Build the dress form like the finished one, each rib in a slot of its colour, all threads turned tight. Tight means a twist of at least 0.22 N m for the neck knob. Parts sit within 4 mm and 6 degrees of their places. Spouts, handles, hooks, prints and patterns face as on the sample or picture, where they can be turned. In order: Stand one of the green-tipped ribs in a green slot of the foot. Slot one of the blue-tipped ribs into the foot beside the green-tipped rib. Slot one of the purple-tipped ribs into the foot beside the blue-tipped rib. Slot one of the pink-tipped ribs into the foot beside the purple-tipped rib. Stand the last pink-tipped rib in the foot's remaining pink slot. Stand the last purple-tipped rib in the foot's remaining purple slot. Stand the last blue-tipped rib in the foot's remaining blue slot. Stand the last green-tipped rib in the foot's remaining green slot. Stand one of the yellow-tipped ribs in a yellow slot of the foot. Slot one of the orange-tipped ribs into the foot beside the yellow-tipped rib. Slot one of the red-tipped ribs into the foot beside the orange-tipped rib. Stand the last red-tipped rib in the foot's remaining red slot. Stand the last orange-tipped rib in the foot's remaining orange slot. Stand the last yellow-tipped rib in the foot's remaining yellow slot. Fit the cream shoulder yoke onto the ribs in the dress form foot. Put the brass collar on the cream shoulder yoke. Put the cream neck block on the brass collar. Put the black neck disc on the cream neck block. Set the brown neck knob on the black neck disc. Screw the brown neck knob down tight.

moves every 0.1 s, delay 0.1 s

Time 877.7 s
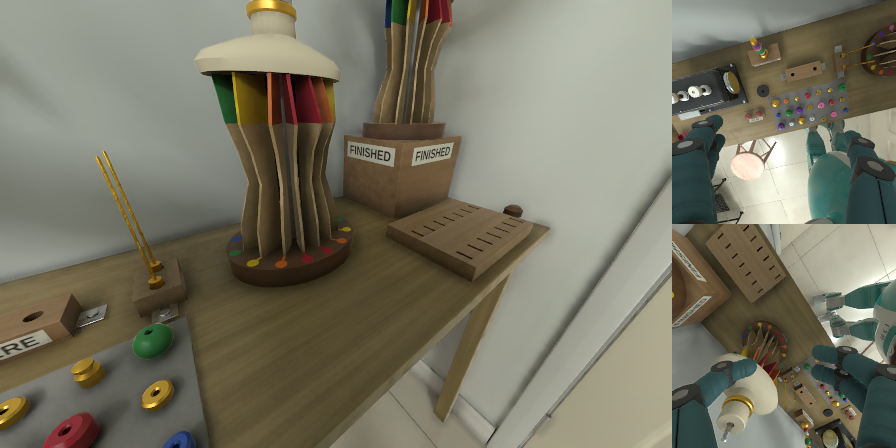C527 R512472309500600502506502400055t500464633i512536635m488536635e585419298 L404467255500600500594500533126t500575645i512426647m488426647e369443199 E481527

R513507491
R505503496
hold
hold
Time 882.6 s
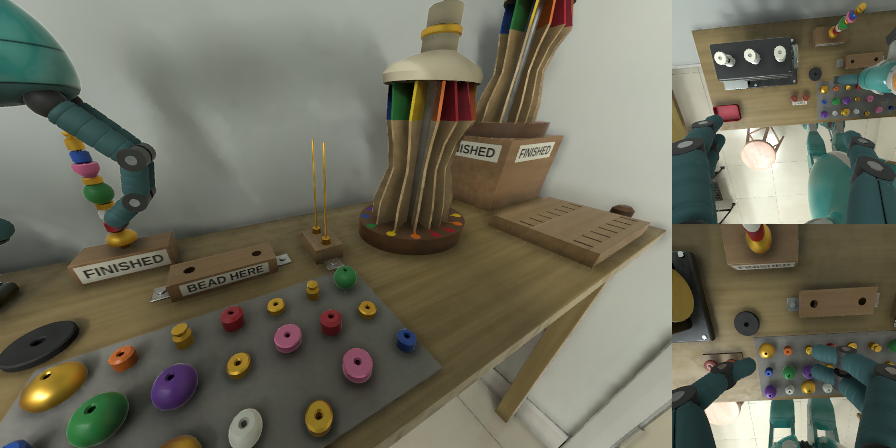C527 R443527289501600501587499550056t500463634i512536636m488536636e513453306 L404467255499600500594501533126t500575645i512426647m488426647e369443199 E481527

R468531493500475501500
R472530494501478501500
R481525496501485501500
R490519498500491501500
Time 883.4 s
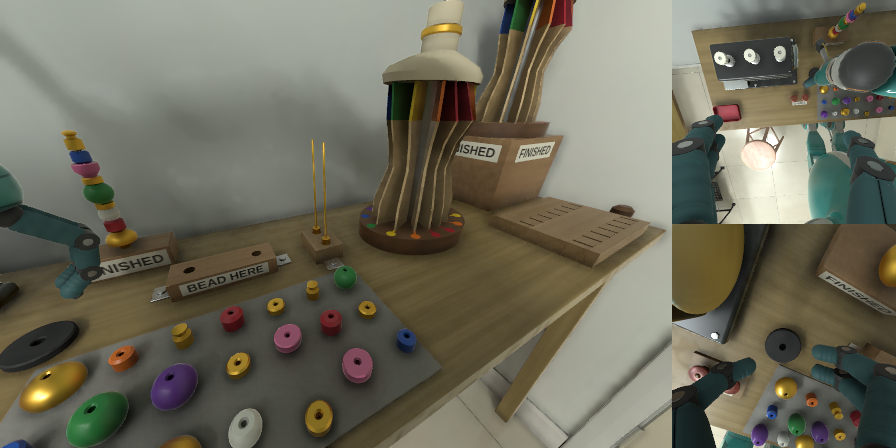C527 R426546285500600501556499583056t500463634i512536636m488536636e498469295 L404467255499600500594500533126t500575645i512426647m488426647e369443199 E481527

R500507500
R499514499
R499518499
R500518500
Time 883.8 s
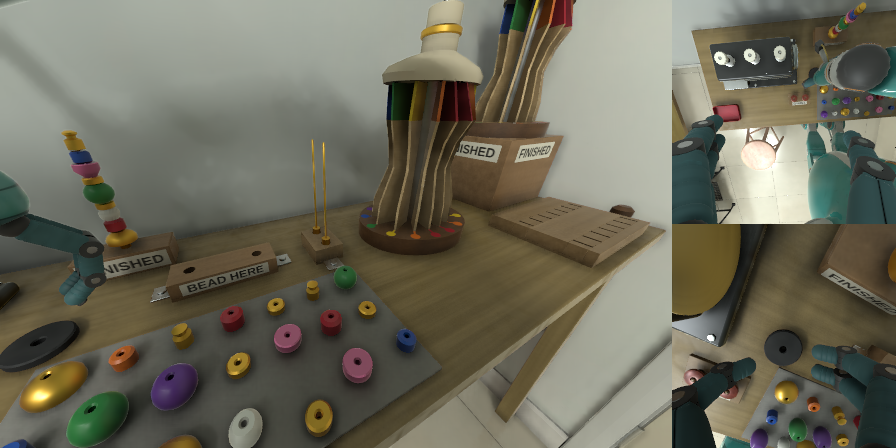C527 R426549285500600501556500583056t500463634i512536636m488536636e498471295 L404467255499600500594500533126t500575645i512426647m488426647e369443199 E481527

R500516500
R500512500
R500508500
R500505500
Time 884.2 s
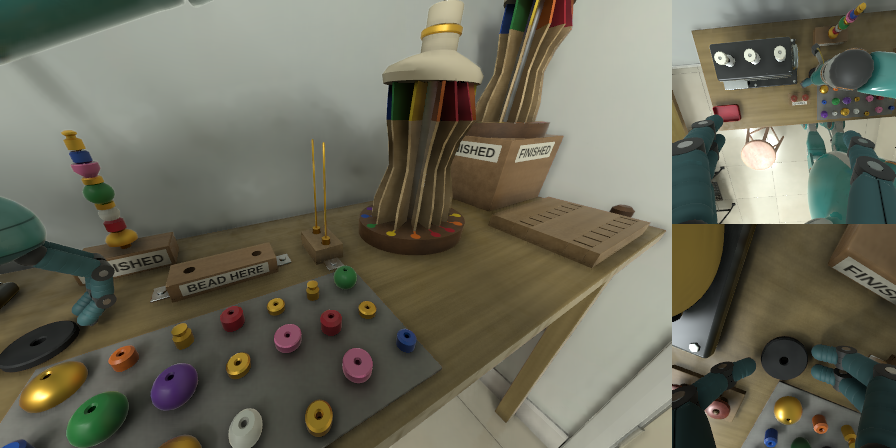C527 R426555285500600501556500583056t500463634i512536636m488536636e497475294 L404467255499600500594500533126t500575645i512426647m488426647e369443199 E481527

hold
hold
Rt500505495i500495495m500495495
hold
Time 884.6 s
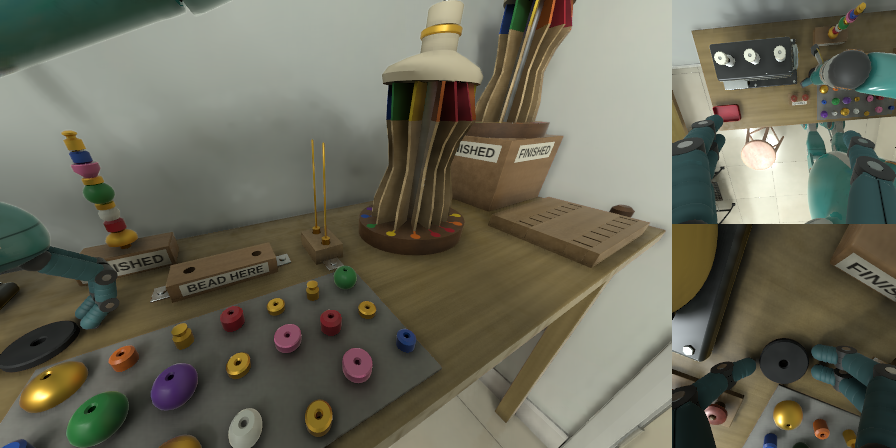C527 R426556285500600501556499583055t500463634i512535636m488536636e497476294 L404467255499600500594500533126t500575645i512426647m488426647e369443199 E481527

hold
Ri500497498m500497498
Rt500501499i500495499m500496499
Rt500502500i500495500m500495500
Rt500503500i500495500m500495500
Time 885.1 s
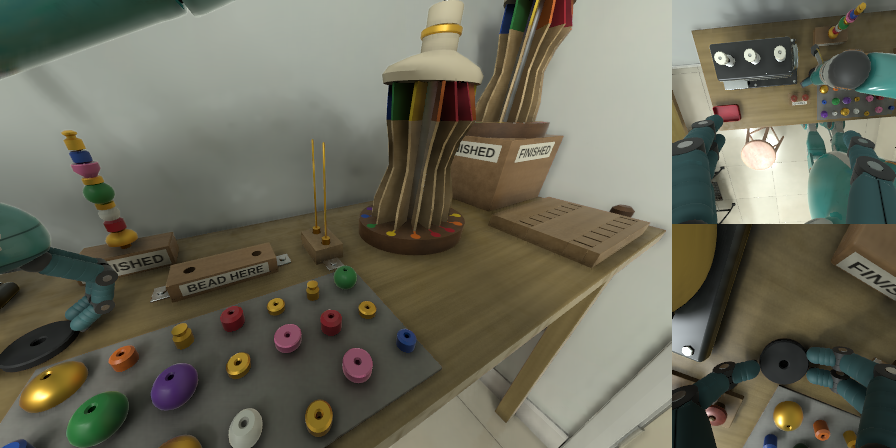C527 R426557285500600501556500583044t500468629i512529631m488529631e497476294 L404467255499600500594500533126t500575645i512426647m488426647e369443199 E481527

Ri500499500m500499500
Rt500508499i500497499m500497499
Rt500512496i500494497m500494497
Rt500514495i500491496m500491496
Ri500490496m500490496
R500499500
R500495500
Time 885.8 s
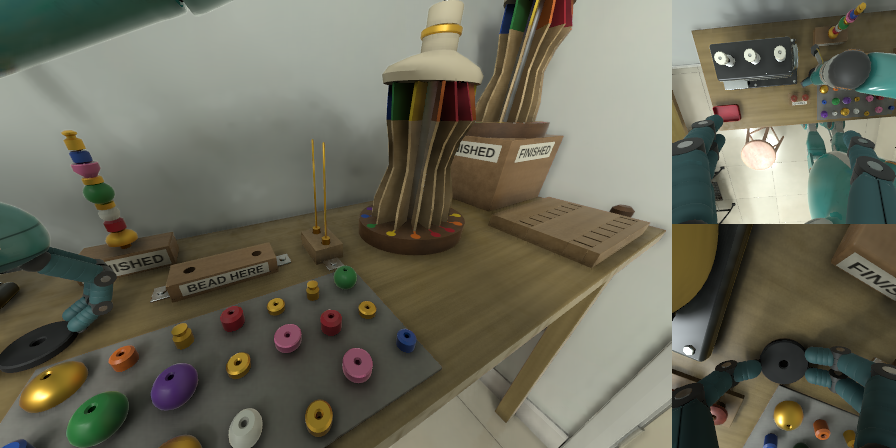C527 R426556285500600501556500583042t500469630i512528631m488528631e497476294 L404467255499600500594500533126t500575645i512426647m488426647e369443199 E481527

R500488500
R500480500
R500481500
R500490500
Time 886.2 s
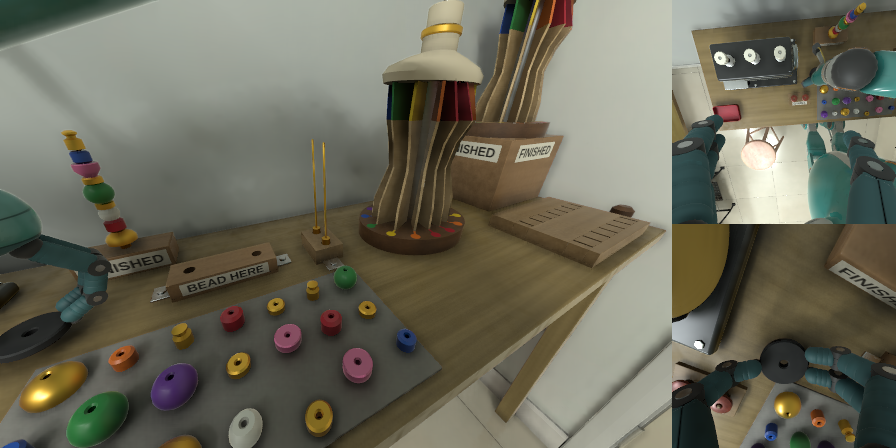C527 R426552285500600501556499583042t500469630i512528631m488528631e497473294 L404467255499600500594500533126t500575645i512426647m488426647e369443199 E481527

hold
hold
R503491502
R508480505
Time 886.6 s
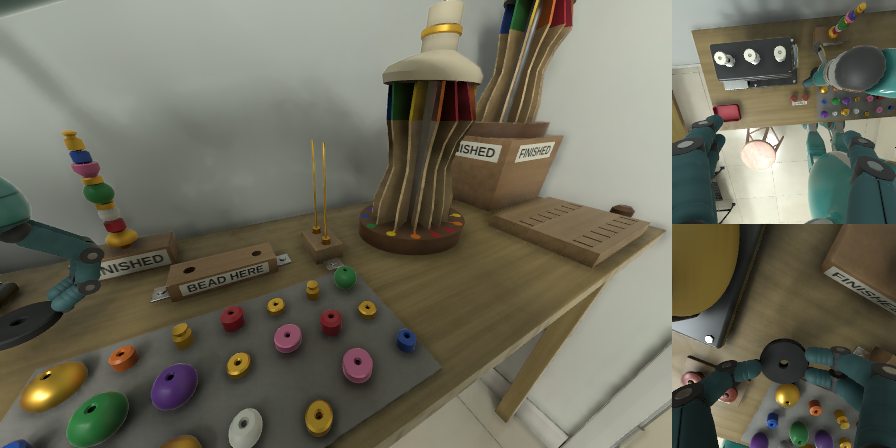C527 R426549285500600501556500583042t500469630i512528631m488528631e498471295 L404467255499600500594500533126t500575645i512426647m488426647e369443199 E481527

R517470510
R526465515
R532463519e531469523
R535462520e536470522
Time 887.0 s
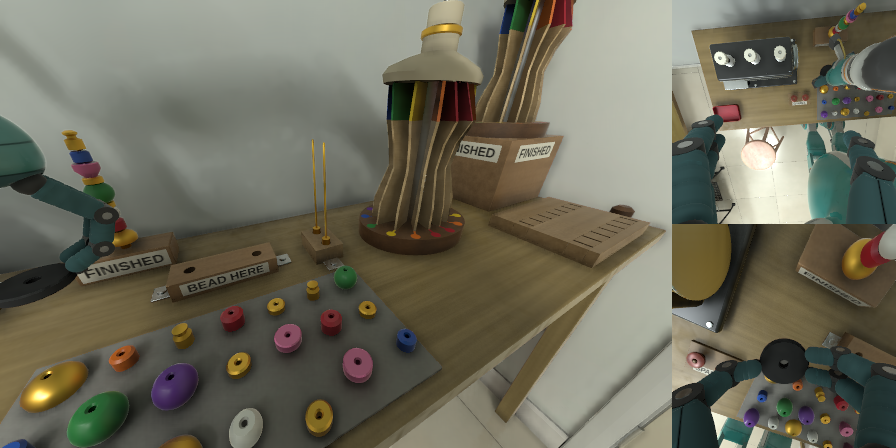C527 R433538289499600501556499583042t500469630i512528631m488528631e505463302 L404467255499600500594500533126t500575645i512426647m488426647e369443199 E481527

R536462520e536473519
R537463521
R537465521
R537464522
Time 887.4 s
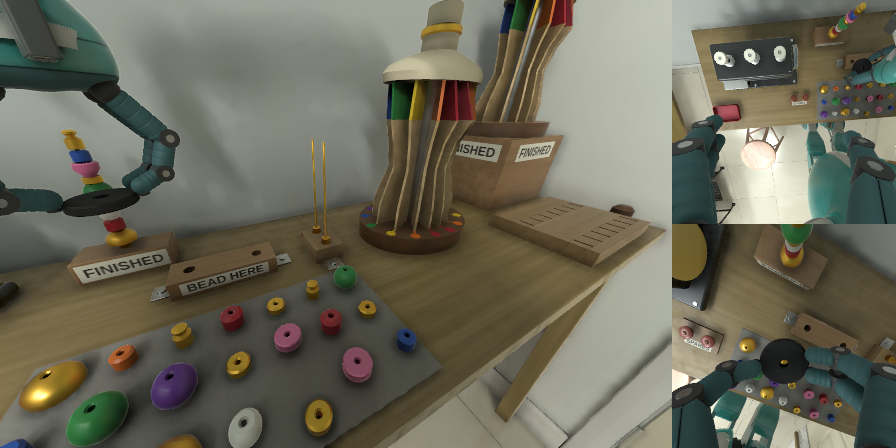C527 R448521298499600501556500583042t500469630i512528631m488528631e521450311 L404467255499600500594500533126t500575645i512426647m488426647e369443199 E481527

R537465522
R538465521
R538465521
R538466522
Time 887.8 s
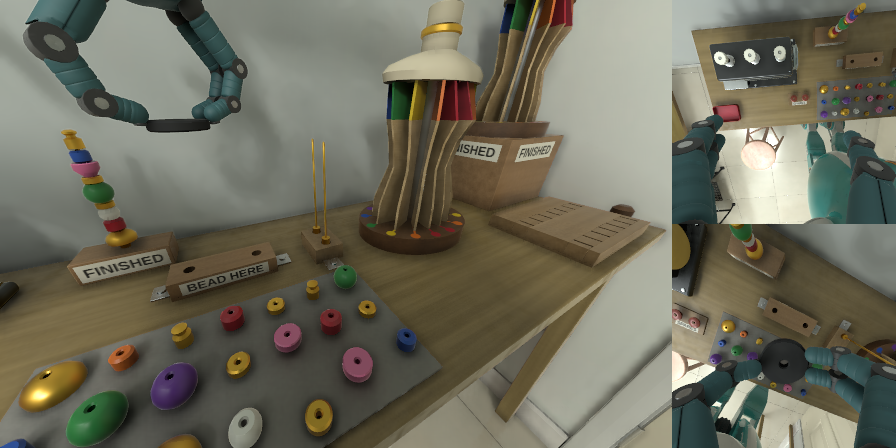C527 R464506307499600501556500583042t500469630i512528631m488528631e539442315 L404467255499600500594500533126t500575645i512426647m488426647e369443199 E481527

R538467522
R538467522e535485496
R538467522
R539467523
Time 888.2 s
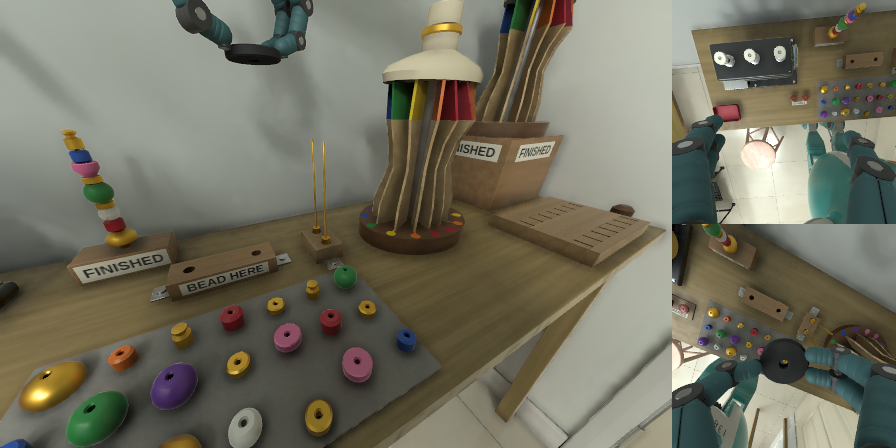C527 R481491317499600501556500583042t500469630i512528631m488528631e556437315 L404467255499600500594500533126t500575645i512426647m488426647e369443199 E481527

R540469523
R540469523
R540470523
R541472523e526493490
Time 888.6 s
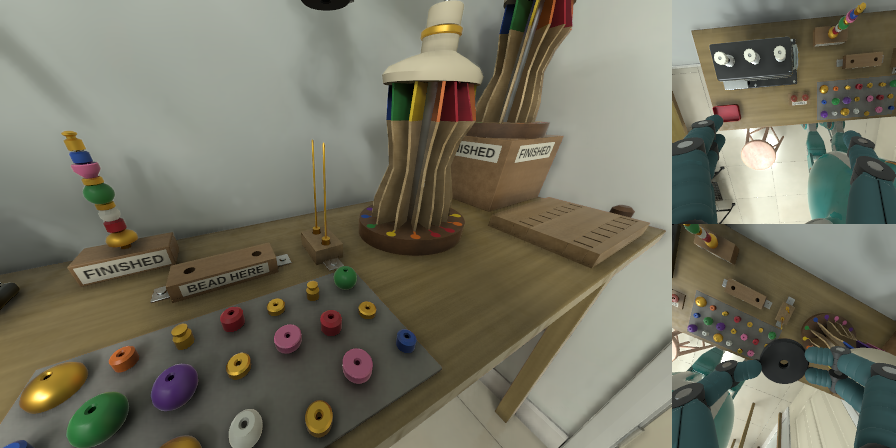C527 R498477327499600501556500583042t500469630i512528631m488528631e571433312 L404467255499600500594500533126t500575645i512426647m488426647e369443199 E481527

R542474524
R543476525
R544483525
R543489524
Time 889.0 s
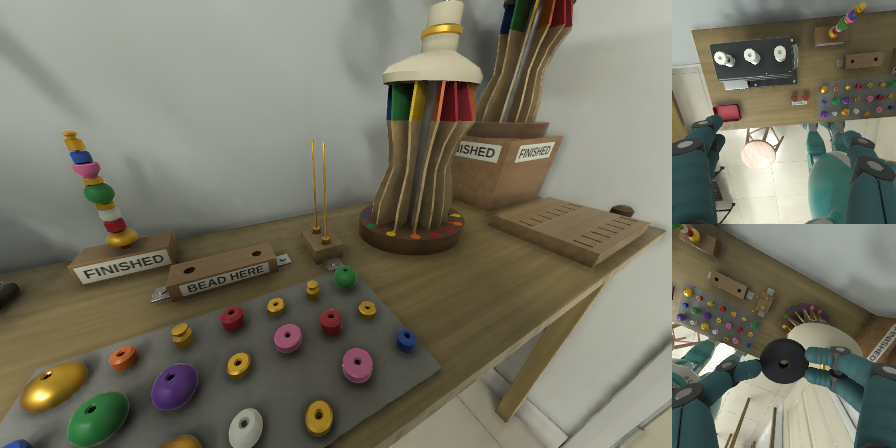C527 R514467336500600501556500583042t500469630i512528631m488528631e582431308 L404467255499600500594500533126t500575645i512426647m488426647e369443199 E481527

R537497520
R528503515
R518508510
R509510506
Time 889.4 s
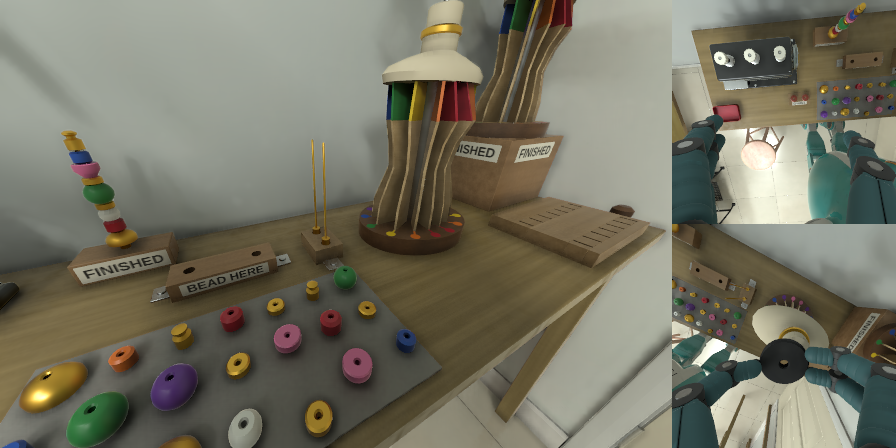C527 R532463346500600500556500583042t500469630i512528631m488528631e589434306 L404467255499600500594500533126t500575645i512426647m488426647e369443199 E481527

R503507502
hold
hold
R499502500
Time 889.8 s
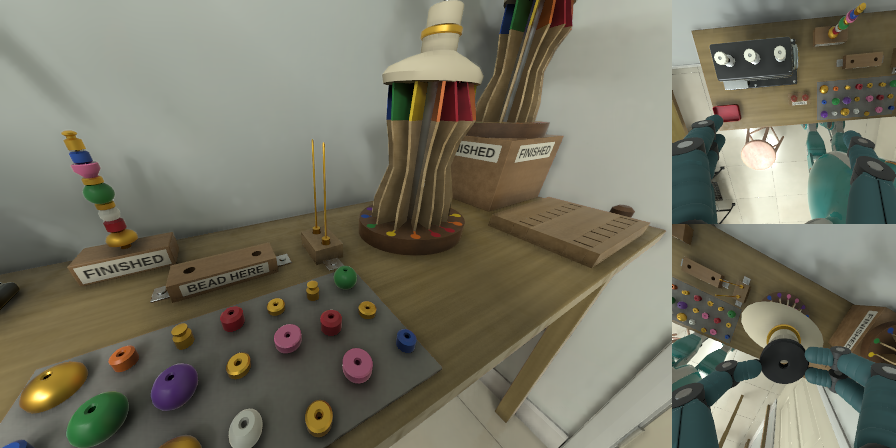C527 R535466348500600501556499583042t500469630i512528631m488528631e591435305 L404467255499600500594500533126t500575645i512426647m488426647e369443199 E481527

R499504500e501498498
R499507499
R499507499
R500505500
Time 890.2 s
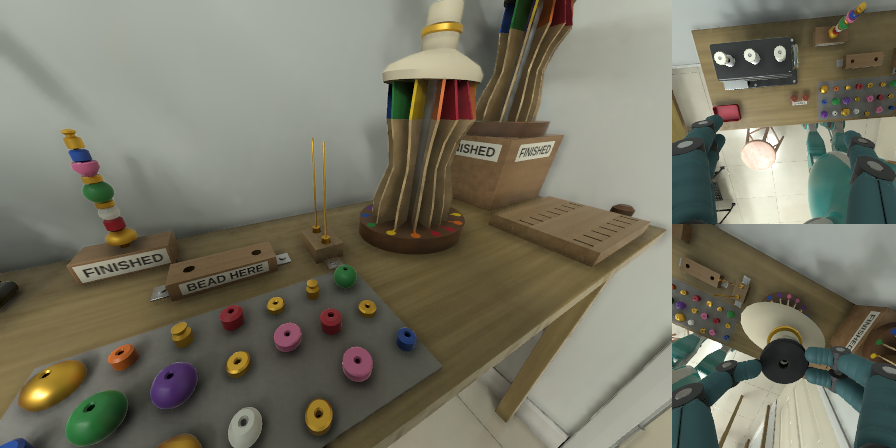C527 R535468347500600501556499583042t500469630i512528631m488529631e592434305 L404467255499600500594500533126t500575645i512426647m488426647e369443200 E481527

hold
hold
hold
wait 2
R500506500
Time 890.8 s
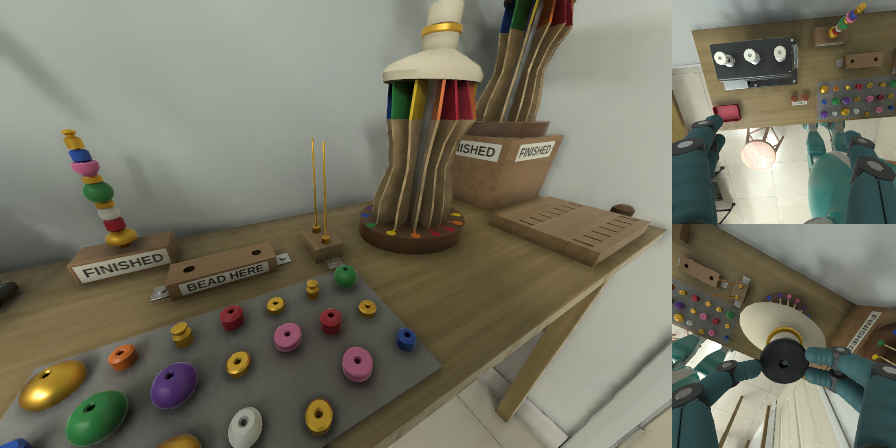C527 R535469347500600501556499583042t500469630i512528631m488528631e592435305 L404467255499600500594500533126t500575645i512426647m488426647e369443199 E481527

R500512500
R500511500
R500506500
hold
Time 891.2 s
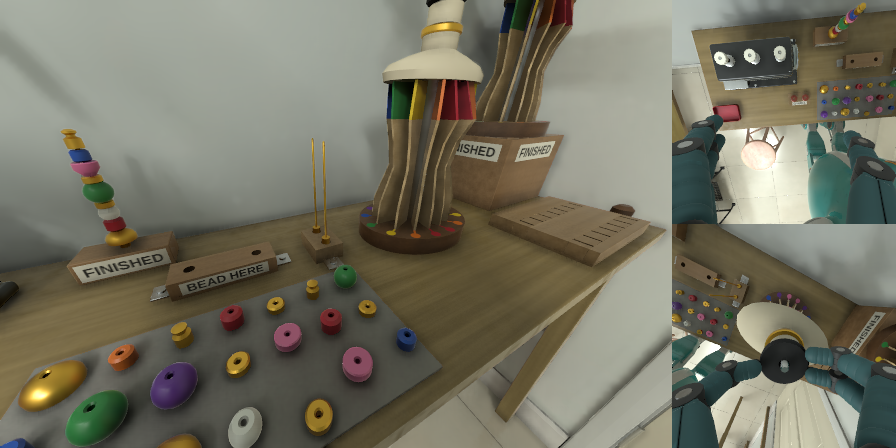C527 R535472348500600501556499583042t500469630i512528631m488528631e593436305 L404467255499600500594500533126t500575645i512426647m488426647e369443199 E481527

hold
Rt500507497i500495499m500495499
Rt500499500i500499500m500499500
Rt500498500i500502500m500502500
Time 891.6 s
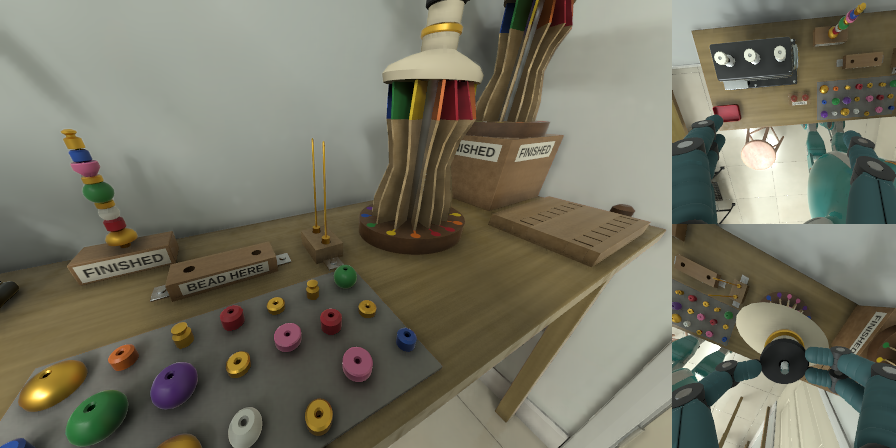C527 R535473348500600501556499583042t500469630i512528631m488529631e593436305 L404467255499600500594500533126t500575645i512426647m488426647e369443199 E481527

Rt500497500i500503500m500503500
Rt500496501i500505501m500505501
Rt500494504i500507505m500507505
Rt500496504
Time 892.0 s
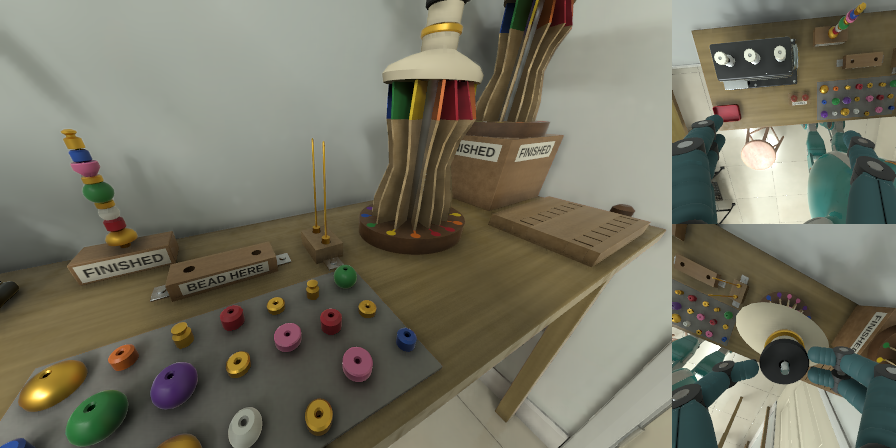C527 R535473348500600501556499583049t500466631i512532632m488532632e593436305 L404467255499600500594500533126t500575645i512426647m488426647e369443199 E481527

Ri500503503m500503503
Rt500501501
Rt500501500
R500498500
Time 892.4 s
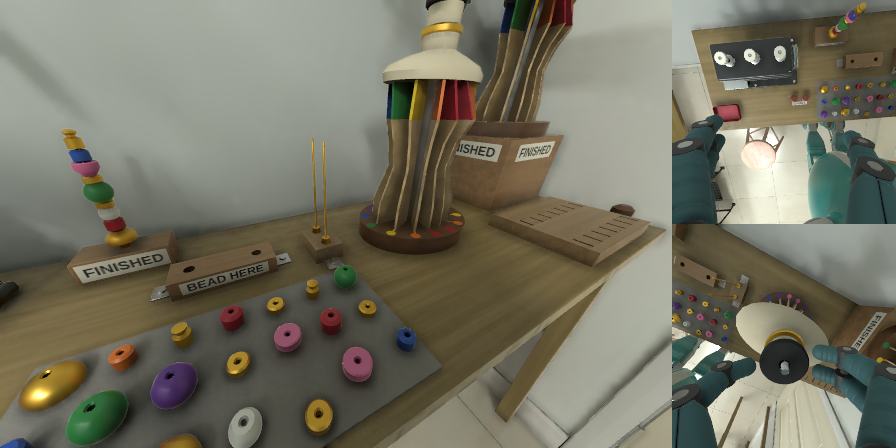C527 R535473348500600501556499583056t500463634i512536636m488536636e593436305 L404467255499600500594500533126t500575645i512426647m488426647e369443199 E481527

R500494500t500499500
R500489500
R500485500
R500482500
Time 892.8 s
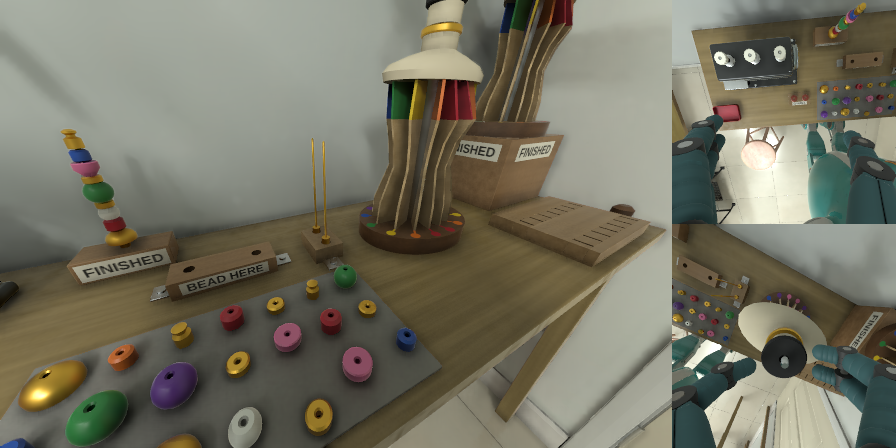C527 R535470348500600501556499583056t500463634i512536636m488536636e592436305 L404467255499600500594500533126t500575645i512426647m488426647e369443199 E481527

R500481500
R500486500
R500494500
hold
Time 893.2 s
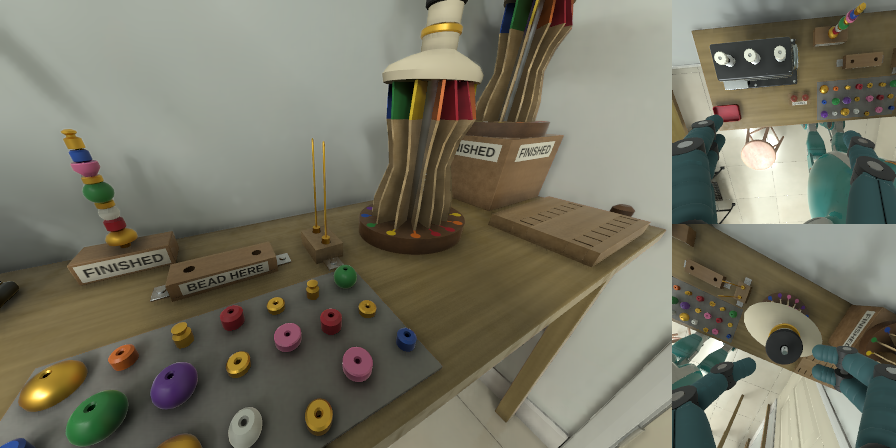C527 R535463348500600501556499583056t500463634i512536636m488536636e590433305 L404467255499600500594500533126t500575645i512426647m488426647e369443200 E481527

R500500500
hold
Rt500498502i500501502m500501502
Rt500490508i500510507m500510507
Rt500476512i500524511m500523511
Rt500469509i500528509m500527509
Ri500523504m500523504
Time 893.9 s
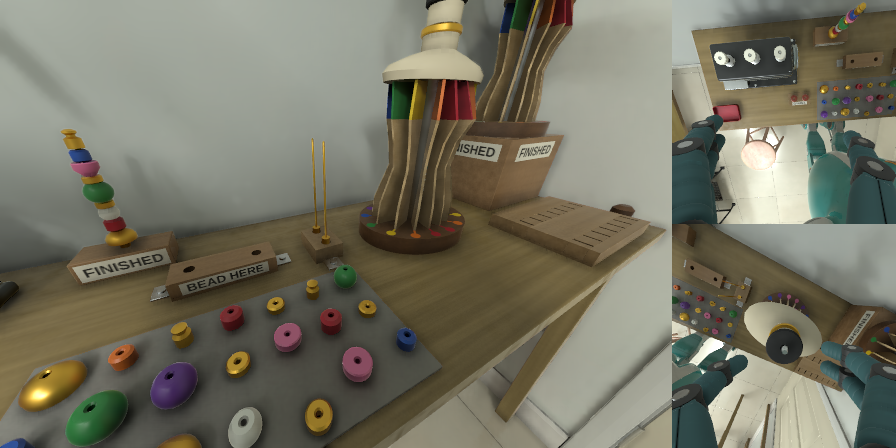C527 R535463347500600501556499583090t500446645i512553645m488553645e590433305 L404467255499600500594500533126t500575645i512426647m488426647e369443199 E481527

Rt500487500
Rt500493499i500508499m500509499
hold
hold
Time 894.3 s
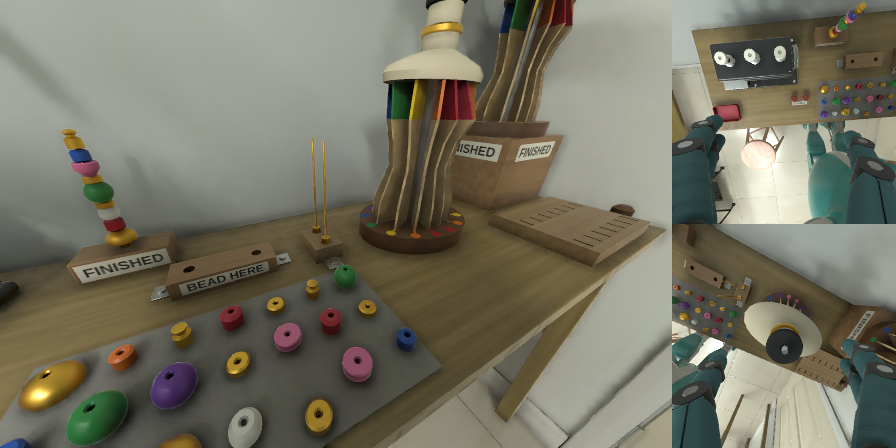C527 R535463347500600501556499583126t500427646i512571647m488571647e590433305 L404467255499600500594500533126t500575645i512426647m488426647e369443199 E481527

Ri500501500
R502497500500502500500t500509500i500491500m500490500e501495497
R505492499500506500500t500512500i500487500m500487500e502490494
R511490499500513500500t500511500i500488500m500488500e506491492
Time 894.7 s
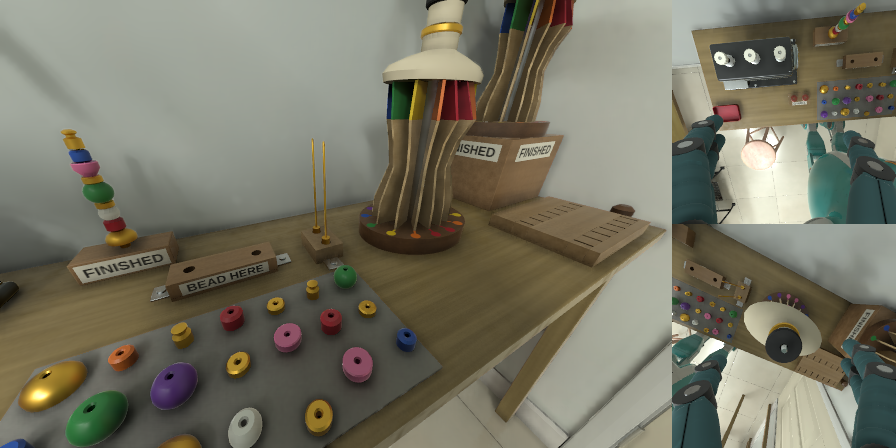C527 R535463347500600501557499582126t500427646i512572647m488572647e590432305 L404467255499600500594500533126t500575645i512426647m488426647e369443199 E481527

R517495498500521500500t500508500i500489500m500489500e511497492
R522500498500525500500t500507500i500488500m500488500e515500491
R523503499500527500500t500506499i500488500m500488500
R523504499500528500500t500506499i500488500m500488500
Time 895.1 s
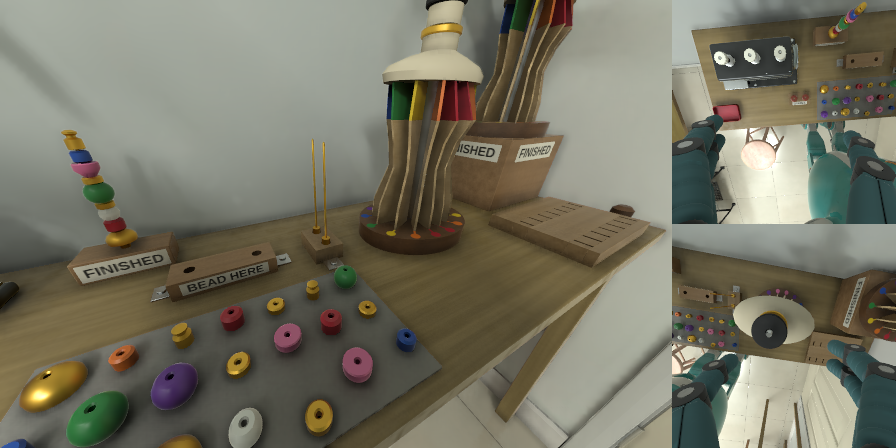C527 R542460347500600501577499563098t500440646i512555647m488556647e595431301 L404467255499600500594500533126t500575645i512426647m488426647e369443199 E481527

R522506499500528499500t500507500i500488500m500488500
R522508499499528499500t500508500i500488500m500488500
R521509500499527500500t500509500i500488500m500488500
R521509500499527500500t500509500i500488500m500488500
